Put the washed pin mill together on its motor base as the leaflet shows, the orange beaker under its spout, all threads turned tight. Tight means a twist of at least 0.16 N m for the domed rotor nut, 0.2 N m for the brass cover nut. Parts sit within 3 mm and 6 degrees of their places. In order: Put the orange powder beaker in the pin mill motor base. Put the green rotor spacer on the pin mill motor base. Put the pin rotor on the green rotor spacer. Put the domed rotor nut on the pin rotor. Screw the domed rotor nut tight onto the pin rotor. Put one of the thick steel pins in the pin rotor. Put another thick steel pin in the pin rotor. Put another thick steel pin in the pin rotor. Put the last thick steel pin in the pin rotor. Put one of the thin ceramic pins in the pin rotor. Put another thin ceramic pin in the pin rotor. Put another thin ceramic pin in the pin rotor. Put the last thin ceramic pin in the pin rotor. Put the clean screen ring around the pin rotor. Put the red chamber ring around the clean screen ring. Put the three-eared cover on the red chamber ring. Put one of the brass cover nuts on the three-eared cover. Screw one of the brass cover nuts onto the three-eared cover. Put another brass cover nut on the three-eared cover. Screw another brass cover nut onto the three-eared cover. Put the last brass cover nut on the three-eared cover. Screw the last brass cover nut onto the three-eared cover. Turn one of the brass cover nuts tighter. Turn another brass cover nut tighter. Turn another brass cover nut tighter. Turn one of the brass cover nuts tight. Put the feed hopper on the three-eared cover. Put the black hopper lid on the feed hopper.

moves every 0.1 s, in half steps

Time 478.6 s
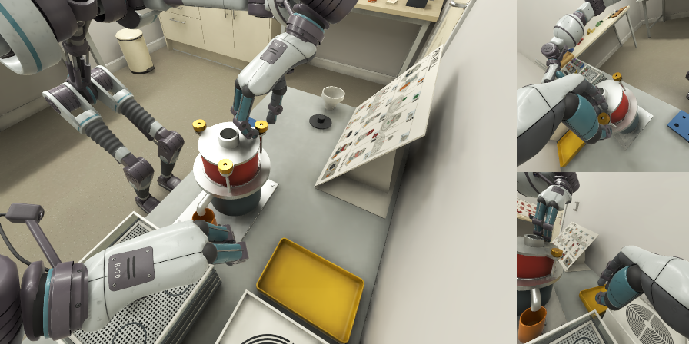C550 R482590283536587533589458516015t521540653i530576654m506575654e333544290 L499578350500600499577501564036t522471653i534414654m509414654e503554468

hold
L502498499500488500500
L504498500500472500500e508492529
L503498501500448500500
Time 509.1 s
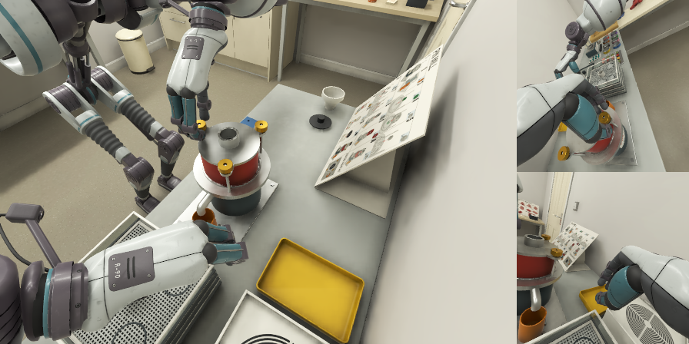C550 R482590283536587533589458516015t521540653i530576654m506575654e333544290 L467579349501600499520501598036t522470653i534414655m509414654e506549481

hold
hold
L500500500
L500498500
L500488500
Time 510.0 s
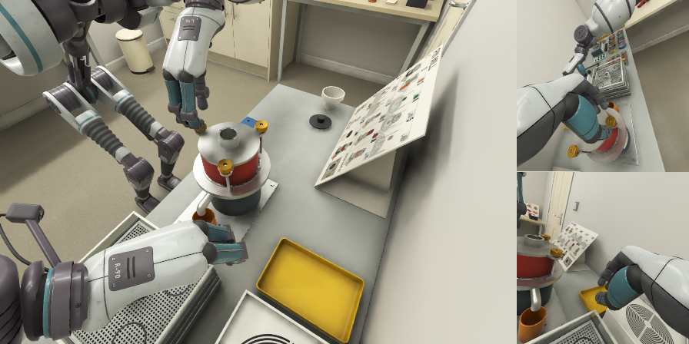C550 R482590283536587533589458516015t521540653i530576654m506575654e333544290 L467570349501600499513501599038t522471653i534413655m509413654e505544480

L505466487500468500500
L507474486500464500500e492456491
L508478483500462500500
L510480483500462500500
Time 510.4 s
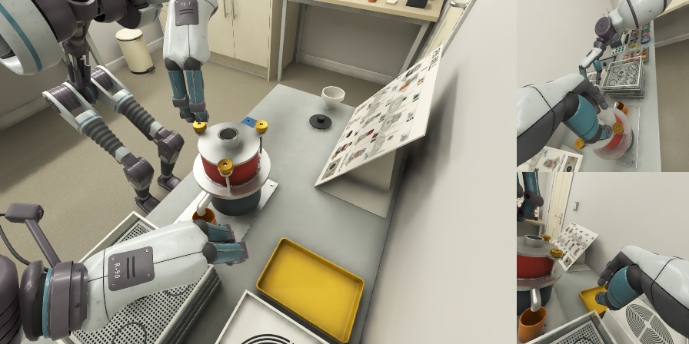C550 R482590283536587533589458516015t521540653i530576654m506575654e333544290 L469565346500600500490500599038t522471653i534413655m509413654e504536478

L510484483500462500500
L511484480499462498500
L510486478499462498500
L512488477499464498500e485464474
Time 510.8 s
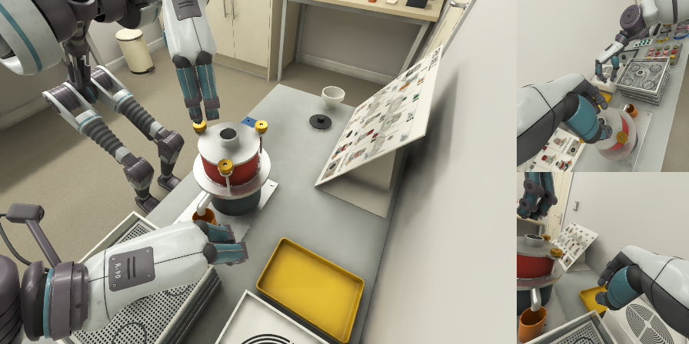C550 R482590283536587533589458516015t521540653i530576654m506575654e333544290 L471562342500600500463500593038t522471653i534413655m509413654e501530473

L512490477499464498500
L512492477500462500500
L511492476500462500500
L513498475501462497500
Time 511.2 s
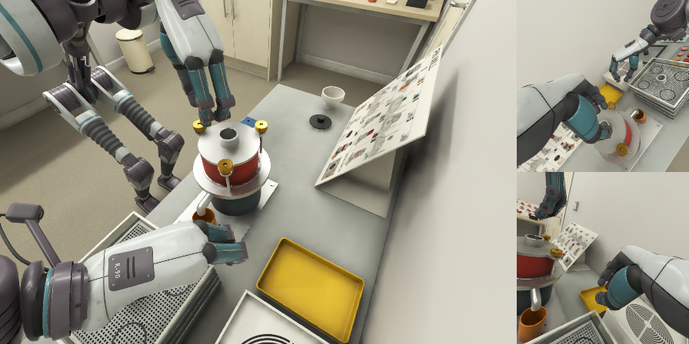C550 R481590283536587533589458516015t521540653i530576654m506575654e333544290 L474560336500600500436500577038t522471653i534413655m509413654e498524466

L513498475501462497500e478476457
L511502476499464498500e477474460
L512504477499464498500
L512506477500462500500
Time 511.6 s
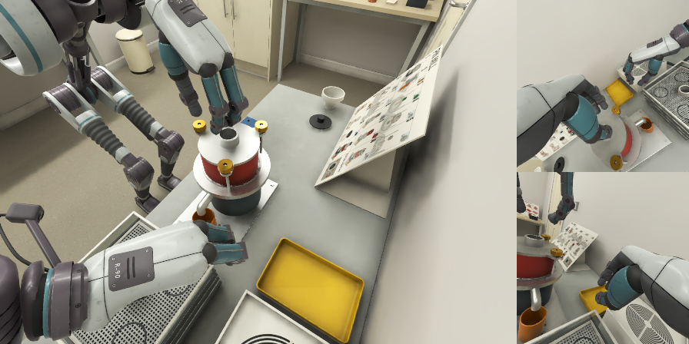C550 R481590283536587533589458516015t521540653i530576654m506575654e333544290 L477560331500600499418501557038t522471653i534413655m509413654e493519457

L514508477500462500500
L511512476501462497500
L510514476501464497500
L510516478499464498500e473496453
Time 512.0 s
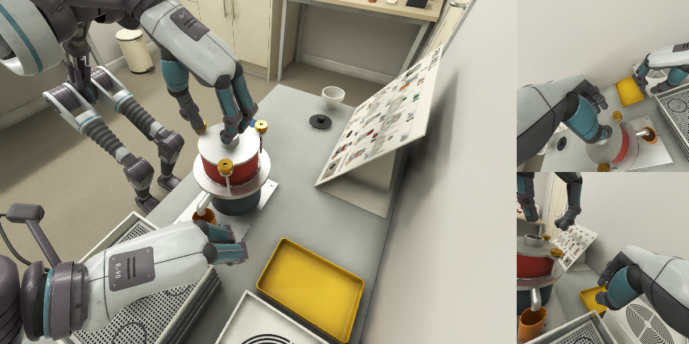C550 R481590283536587533589458516015t521540653i530576654m506575654e333544290 L479562327500600500405500532038t522471653i534413655m509413654e488518447

L512518482500462500500e472496455
L510518483500462500500
L508520483501462497500
L506522484501464497500
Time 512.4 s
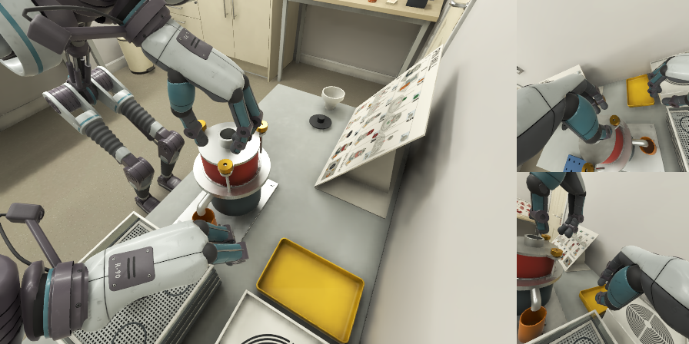C550 R482590283536587533589458516015t521540653i530576654m506575654e333544290 L482566323501600500400501504038t522471653i534413655m509413654e482519437

L506526484500466500500
L506534489500474500500
L503542492500482500500e490520476
L503542497499490498500e496516486
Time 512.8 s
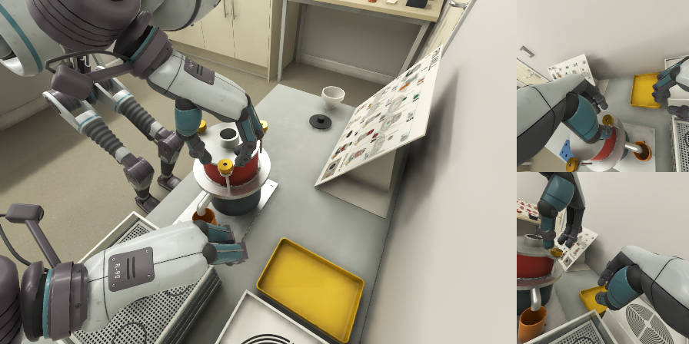C550 R482590283536587533589458516015t521540653i530576654m506575654e333544290 L483574321500600500401500487038t522471653i534413655m509413654e479523430

L502536499e501514491
L500522500
L500506500500500500500
hold
hold
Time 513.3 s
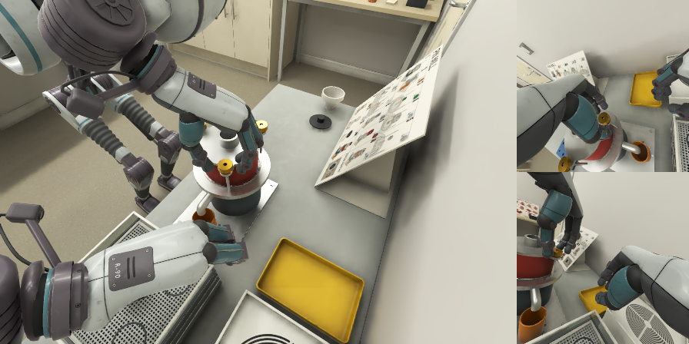C550 R481590283536587533589458516015t521540653i530576654m506575654e333544290 L483578321501600500401501486038t522471653i534413655m509413654e479525429

L500502500t500499500i500501500m500501500
L500504500t500495500i500502500
L500504500500504500500t501484496i499508498m500507498
L500502500500506500500t500498500i500502500m500502500
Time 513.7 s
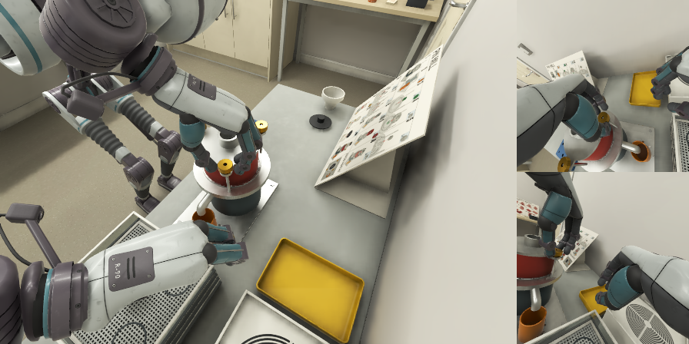C550 R481590283536587533589458516015t521540653i530576654m506575654e333544290 L483578321501600500401501487029t522465652i533416654m509415654e479525430

L500500500500506500500t499499501i500503501m500503501
L500498500500506500500t499506501m500502501
L500500500500506500500i500505500m500504500
L500500500500506500500t500503500i500506500m500505500
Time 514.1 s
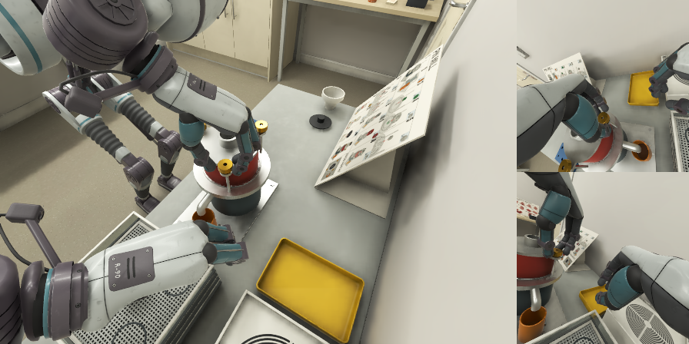C550 R482590283536587533589458516015t521540653i530576654m506575654e333544290 L483578321501600500400501492027t521468653i533420655m509420654e480525431

Li500506499m500504500
Li500506499m500504500
Lt501496499i500503499m500502499
Lt502481496i499508498m499507497
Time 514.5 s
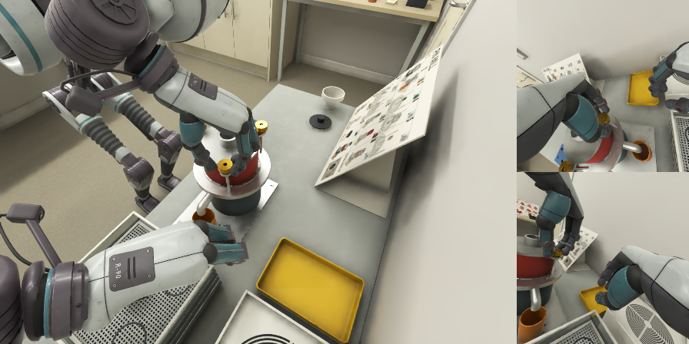C550 R482590283536587533589458516015t521540653i530576654m506575654e333544290 L483578321501600500400501493022t521466652i534425654m509423654e480525431

Lt503469490i498514495m499513494
L498500501500506500500t504467487i497517493m499516492
L500500500500516500500t503469488i497517493m499515493
L500498500500532500500t503474491i497516494m500515494
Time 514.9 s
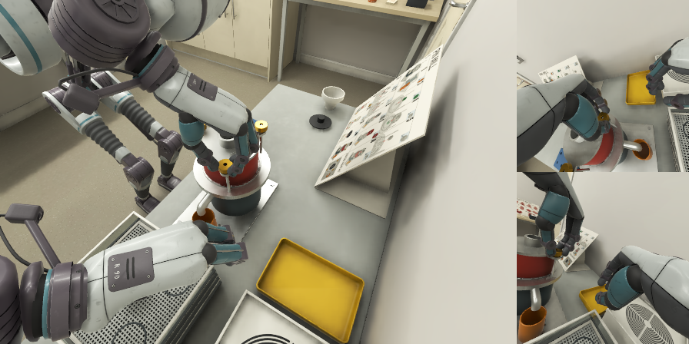C550 R481590283536587533589458516015t521540653i530576654m506575654e333544290 L483578321501600500400501501014t522460652i534427654m508425653e481525432

L501498502500548500500t502480494i498513496m500512496
L501498502498558501500t502479493
L500500500499560503500t502477492
L500500500501562502500t502473490i496514494m499514493
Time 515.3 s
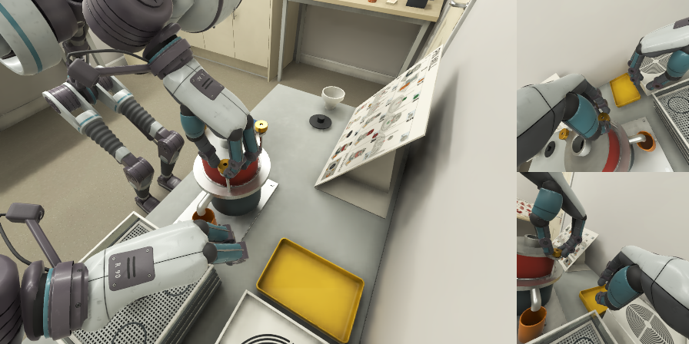C550 R482590283536587533589458516015t521540653i530576654m506575654e333544290 L483578321501600500407501536014t523461652i535427654m508425654e488527442

L500500500500562500500t502469488i496516493m499515492
L500500500498562501500t502468487i496517493m500516492
L500498500499562503500
L500498500499562503500m500515493
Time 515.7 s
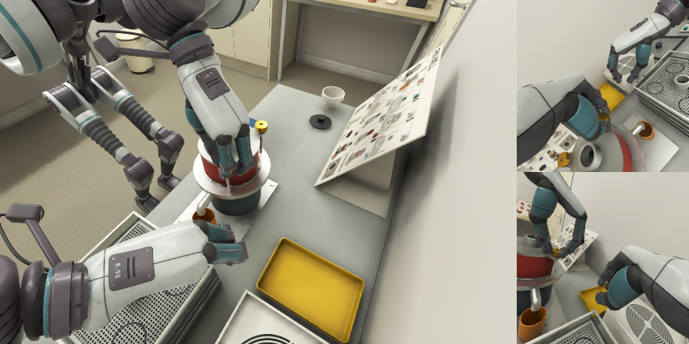C550 R482590283536587533589458516015t521540653i530576654m506575654e333544290 L483578321501600500436500577014t522461652i534427654m509426653e495533452

L500500500498562501500
L500500500500562500500
L500500500501562502500
L502500499501562502500
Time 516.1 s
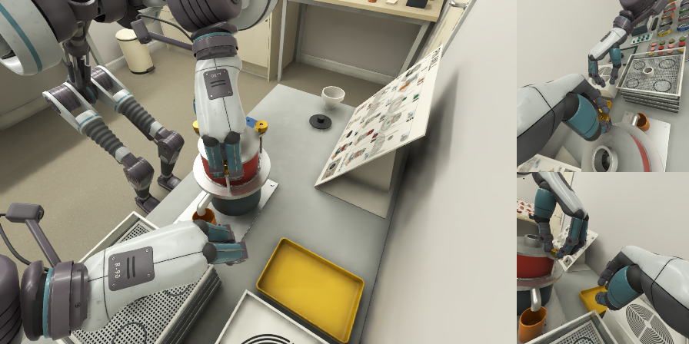C550 R481590283536587533589458516015t521540653i530576654m506575654e333544290 L483578321501600500471500596014t522461652i534427654m508426653e499541457

L500500500499562503500
L500500500501562502500
L501500497500562500500
L501500497500562500500
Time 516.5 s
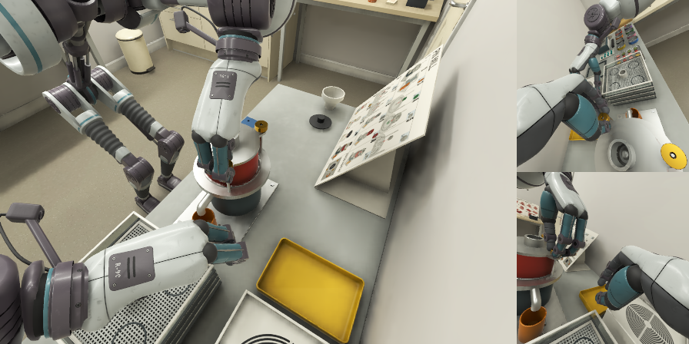C550 R482590284536588533589458516015t521540653i530576654m506575654e333544290 L483578321501600499522500598014t523461652i534427654m508426653e499549456

L502500499501562502500
L501500497501562502500
L499500498500562500500
L499500498502562499500
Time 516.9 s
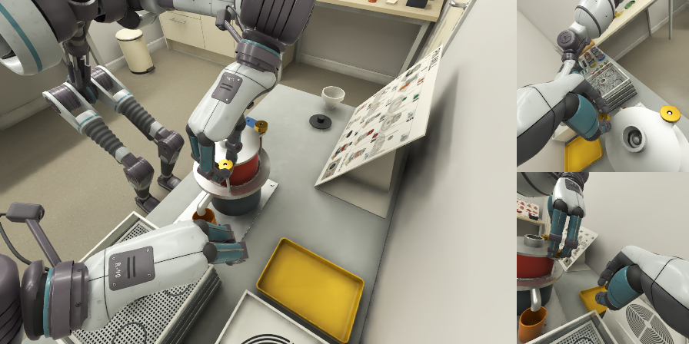C550 R482590284536588533589458516015t521540653i530576654m506575654e333544290 L483578321500600498562501578014t523461652i534427654m508426653e495556448

L499500498502562499500
L499500498502562499500
L499500498502560499500
L499500498502548499500t500468487
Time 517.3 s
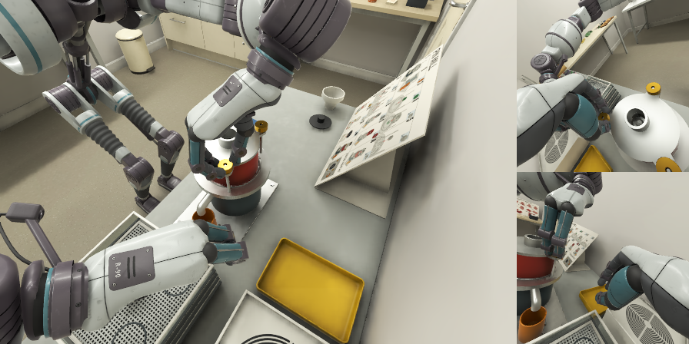C550 R482590284536588533589458516015t521540653i530576654m506575654e333544290 L483578321500600498587501549014t523461652i534427654m508426653e488556435

L499500498502526499500
hold
hold
L500500500500500500500
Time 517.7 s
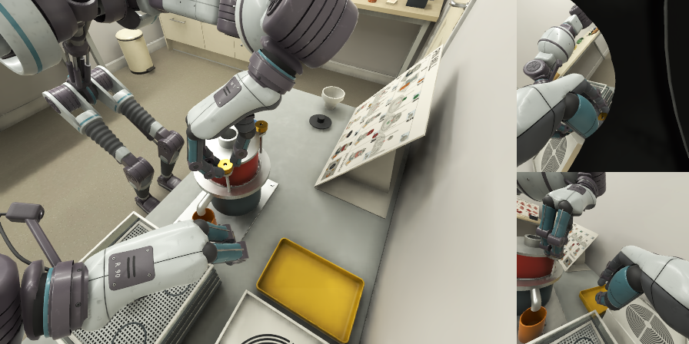C550 R482590284536587533589458516015t521540653i530576654m506575654e333544290 L483578321499600498592501538014t523461652i534427654m508426653e485555431

hold
hold
hold
L500500500500500500500
hold
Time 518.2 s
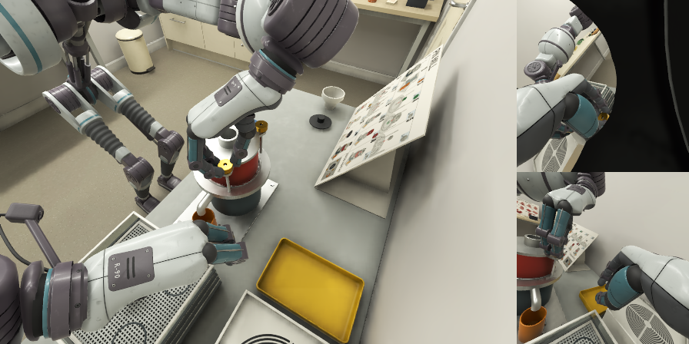C550 R481590283536587533589458516015t521540653i530576654m506575654e333544290 L483578321499600497592502538014t522461652i534427654m508426654e486555431

hold
hold
hold
L499500498502496499500t500484495i498509497m500508497
L498500496504494498500t501500500i500501500m500501500e501484502
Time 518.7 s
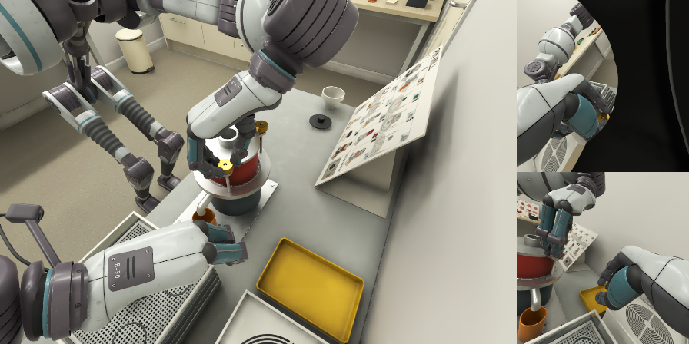C550 R481590283536587533589458516015t521540653i530576654m506575654e333544290 L483578321499600498592502539015t522461652i534427654m508426654e486555432

L498500496504492498500t500501500i500499500m500499500e503482507
L499500498502492499500
L500500500500494500500i500499500m500499500e507494512
L500500500500494500500t500499500i500499500m500499500e507494510
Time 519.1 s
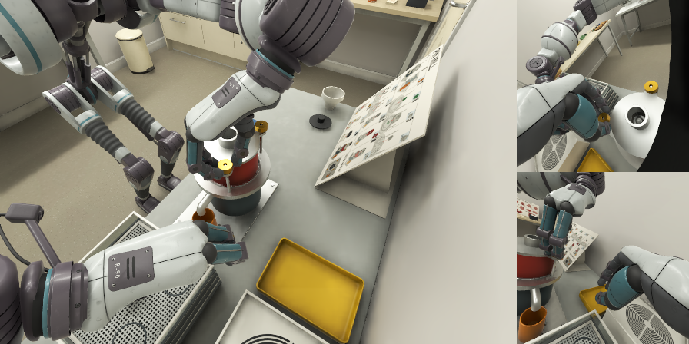C550 R481590283536587533589458516015t521540653i530576654m506575654e333544290 L483578321500600499590500543019t522464652i534425654m508424654e487552433

L500500500500494500500t500503500i500495500m500494500
L500500500500494500500t499508500i500488500m500489500
L500500500500492500500t499509500i499489500m500491500
L500500500500492500500t499504500i500494500
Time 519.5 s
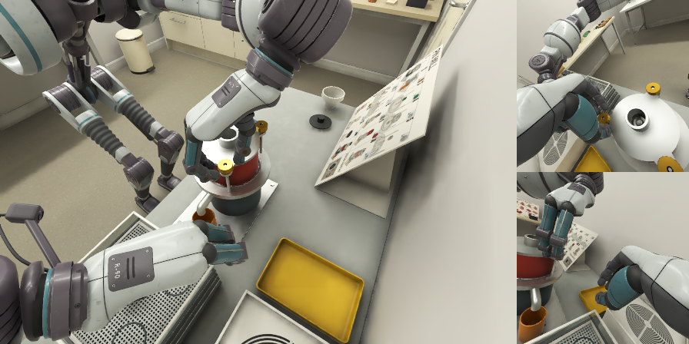C550 R481590283536587533589458516015t521540653i530576654m506575654e333544290 L483578321500600500588500548036t521471653i534414655m508414654e488552435

L500500500500494500500t500499500i500499500m501499500
L500500500500494500500i500501500
Lt500499501
hold
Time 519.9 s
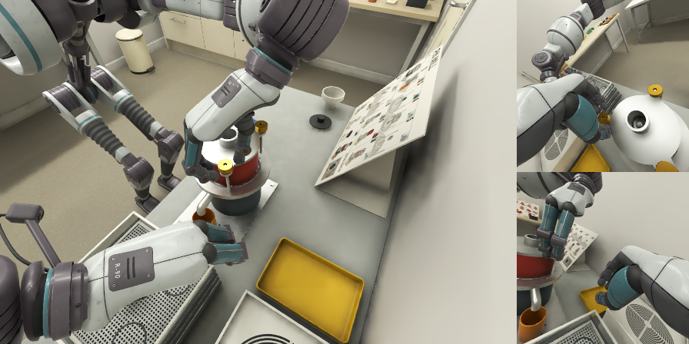C550 R481590283536587533589458516015t521540653i530576654m506575654e333544290 L483578321500600500586500552036t521471653i534414655m509414654e489553436

hold
hold
L503500501498488501500
L503500503498472501500
L503500503500448500500e534500559
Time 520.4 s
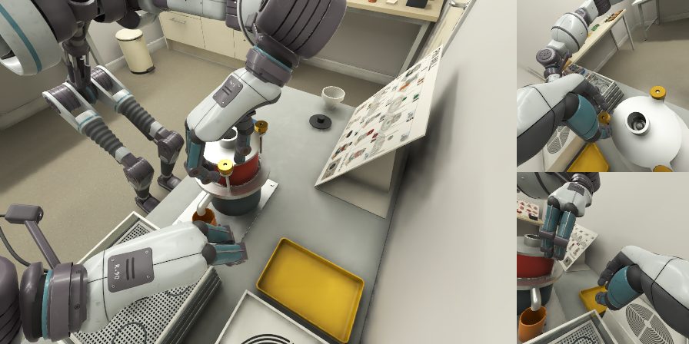C550 R481590283536587533589458516015t521540653i530576654m506575654e333544290 L483578321500600499580501560036t521471653i534414654m509414654e491554439

L501500502500428500500
L498498501498418501500
L498500501498416501500e531470567
L498500501498418501500
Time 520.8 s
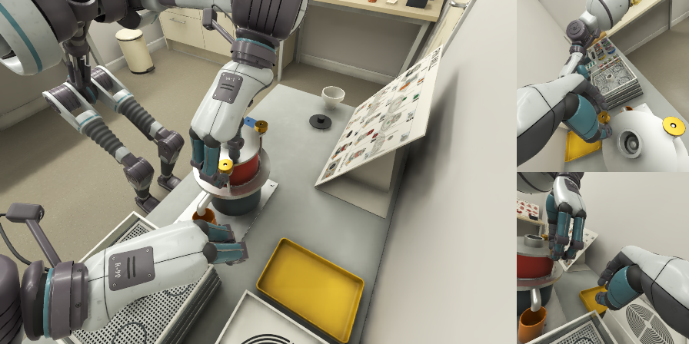C550 R482590284536587533589458516015t521540653i530576654m506575654e333544290 L483579321500600500536500593036t521471653i534414654m509414654e498550453

L497498499498422501500
L497498499498424501500
L497500499497422499500
L497500499497420499500
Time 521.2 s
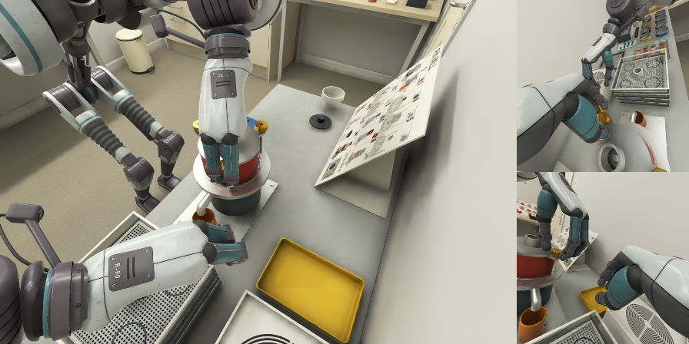C550 R481590283536587533589458516015t521540653i530576654m506575654e333544290 L483578321499600500488500599036t521471653i534414654m509414654e499540459

L497498499499418498500
L499498498502416499500
L498500496502416499500
L498500496501414497500e462460440
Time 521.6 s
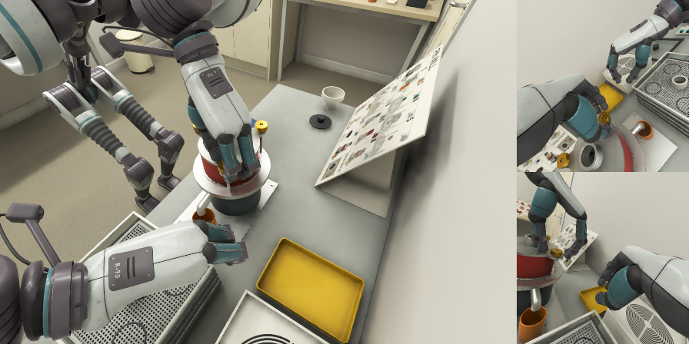C550 R481590283536587533589458516015t521540653i530576654m506575654e333544290 L483578321499600499428500570036t521471653i534414654m509414654e495533452

L499500498501414497500
L499496498501414497500
L500500500504416498500e447484421
L499502498504426498500
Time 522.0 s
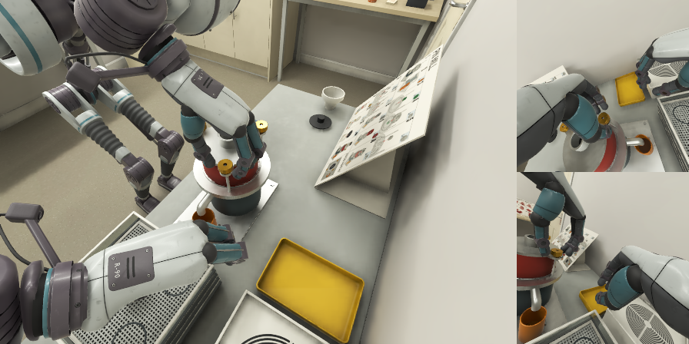C550 R481590283536587533589458516015t521540653i530576654m506575654e333544290 L483578321499600498401500515036t521471653i534414654m509414654e486528438

L499500498504442498500t500499500
L498500501504466498500t500495500i500503500m500503500
L498498501502490499500t500494500i500505500m500504500
L501500502502502499500t500495500m500504500
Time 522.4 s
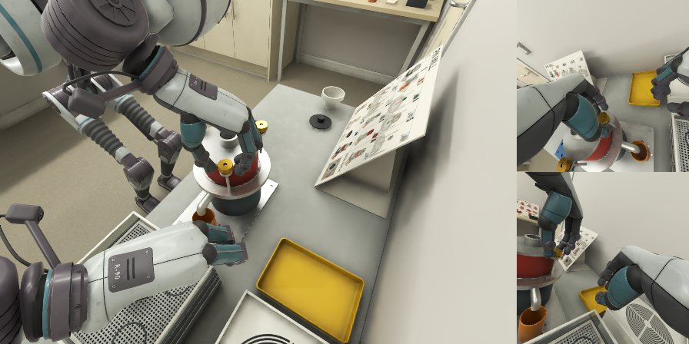C550 R481590283536587533589458516015t521540653i530576654m506575654e333544290 L483578320500600499401500488030t521467653i534417655m509416654e480528430

L501500502502506499500t500495500i500505500m500504500
L500500500500506500500t500495500i500505500m500504500
L499500498500506500500t500500499i500505500m500504500
L500500500500506500500t500501499i500505500m500504500
